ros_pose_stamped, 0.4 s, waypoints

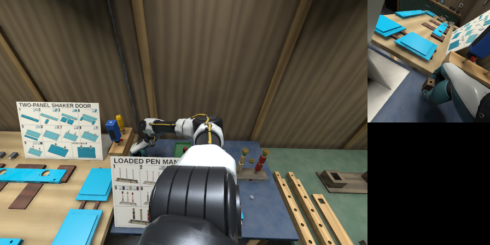R 329 -547 859, -5 26 -96, 97 24 1, 5, tips 16 33 124, 16 62 125, 7 45 63, -11 43 56, -22 42 51. Base. Head -79 40. Camera 7 -91 1558, 15 -75 -64, -98 -20 0
pose: {position: {x: 0.3286, y: -0.5473, z: 0.8585}, orientation: {x: -0.611, y: -0.781, z: -0.088, w: 0.101}}
gripper: {position: 0.0053}
thumb: {thumb_x: 0.0157, thumb_y: 0.0331, thumb_z: 0.1238}
index: {index_x: 0.0159, index_y: 0.0621, index_z: 0.1247}
middle: {middle_x: 0.0068, middle_y: 0.0447, middle_z: 0.0631}
ring: {ring_x: -0.0106, ring_y: 0.0426, ring_z: 0.0559}
little: {little_x: -0.0221, little_y: 0.0419, little_z: 0.0511}
base: {forward: 0.0000, left: 0.0000, turn_left: 0.000}
head: {pan: -1.370, tilt: 0.694}

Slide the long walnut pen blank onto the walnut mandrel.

pose: {position: {x: 0.3849, y: -0.4362, z: 0.9468}, orientation: {x: -0.433, y: -0.889, z: -0.099, w: 0.114}}
gripper: {position: 0.0000}
thumb: {thumb_x: 0.0167, thumb_y: 0.0476, thumb_z: 0.1190}
index: {index_x: 0.0177, index_y: 0.0492, index_z: 0.1203}
ring: {ring_x: -0.0108, ring_y: 0.0428, ring_z: 0.0555}
little: {little_x: -0.0215, little_y: 0.0415, little_z: 0.0511}
base: {forward: -0.0001, left: 0.0000, turn_left: 0.000}
head: {pan: -1.368, tilt: 0.694}
